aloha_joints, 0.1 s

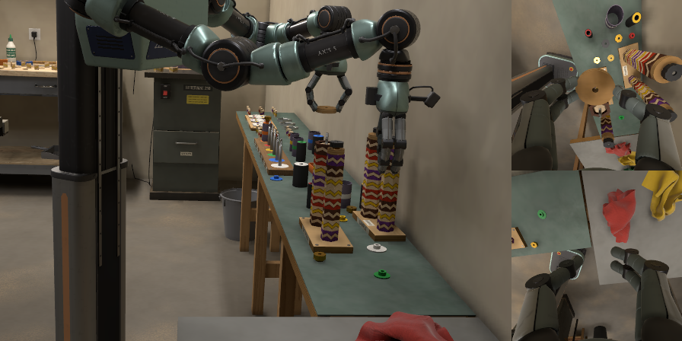R joints 62 -5 49 -2 -110 70, 677 -194 324, 0 0 -100, 40 -92 0, 40, tips 0 -29 145, 12 28 147, -12 28 147. L joints 4 66 124 72 -107 -137, 388 394 324, -1 0 -100, 98 20 -1, 47, tips 0 31 145, 12 -33 146, -12 -33 147. Torso joints 854. Base. Camera 911 -1398 594, -36 90 -24, 92 39 5
[0.077, 1.160, 2.157, 1.264, -1.862, -2.385, 0.37, 0.000, 0.031, 0.145, 0.012, -0.033, 0.146, -0.012, -0.033, 0.147, 1.080, -0.081, 0.847, -0.040, -1.925, 1.219, 0.32, 0.000, -0.029, 0.145, 0.012, 0.028, 0.147, -0.012, 0.028, 0.147, 0.854, 0.000, 0.000, 0.000]

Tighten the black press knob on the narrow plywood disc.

[0.064, 1.185, 2.157, 1.279, -1.836, -2.382, 0.25, 0.000, 0.019, 0.142, 0.012, -0.023, 0.144, -0.012, -0.023, 0.145, 1.076, -0.084, 0.857, -0.044, -1.930, 1.220, 0.32, 0.000, -0.028, 0.146, 0.012, 0.028, 0.147, -0.012, 0.029, 0.146, 0.854, 0.019, -0.038, 0.001]
